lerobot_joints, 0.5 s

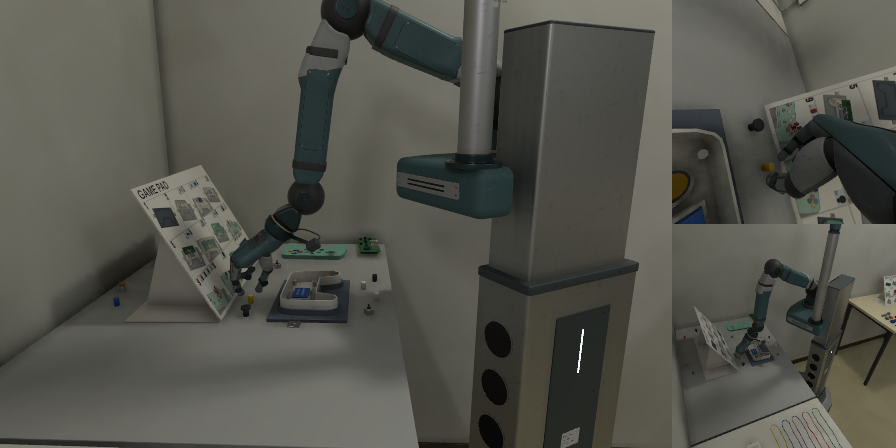R joints -64 56 117 -33 -31, 290 457 814, 34 -1 -94, 3 100 0, 12, tips 15 28 124, 15 65 126, 6 44 74. Torso joints 717. Base. Camera -649 697 1178, 88 -42 -23, -43 -90 -1
{"j1.pos": -63.8, "j2.pos": 55.5, "j3.pos": 116.8, "j4.pos": -33.4, "j5.pos": -31.0, "grip.pos": 12, "thumb_x.pos": 15.0, "thumb_y.pos": 27.9, "thumb_z.pos": 124.3, "index_x.pos": 15.5, "index_y.pos": 65.4, "index_z.pos": 125.7, "middle_x.pos": 6.2, "middle_y.pos": 43.7, "middle_z.pos": 73.8, "t1.pos": 717.1, "forward.pos": 0.0, "left.pos": 0.0, "turn_left.pos": 0.0}

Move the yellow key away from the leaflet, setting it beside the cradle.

{"j1.pos": -63.8, "j2.pos": 57.8, "j3.pos": 115.5, "j4.pos": -34.5, "j5.pos": -30.9, "grip.pos": 12, "thumb_x.pos": 14.8, "thumb_y.pos": 27.8, "thumb_z.pos": 124.3, "index_x.pos": 15.3, "index_y.pos": 66.0, "index_z.pos": 125.7, "middle_x.pos": 6.2, "middle_y.pos": 43.2, "middle_z.pos": 73.5, "t1.pos": 717.1, "forward.pos": 0.0, "left.pos": 0.0, "turn_left.pos": 0.0}
